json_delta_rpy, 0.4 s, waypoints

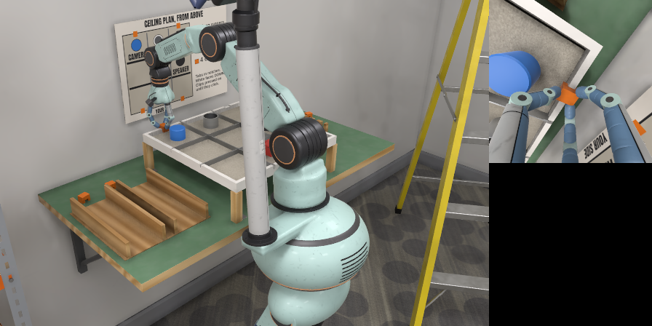R 629 -2 151, 3 -1 -100, 100 -1 3, 25, tips 0 -25 146, 17 8 147, -16 8 147. Base. Camera -815 957 891, 64 -61 -47, -69 -73 0

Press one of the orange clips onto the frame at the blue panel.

{"arm": {"position": {"x": 0.9, "y": 0.5, "z": -4.1}, "grip": 0.17, "thumb": {"thumb_x": 0.0, "thumb_y": 31.6, "thumb_z": -18.2}, "index": {"index_x": -40.6, "index_y": -21.7, "index_z": -35.0}, "middle": {"middle_x": 39.7, "middle_y": -21.7, "middle_z": -34.3}}}
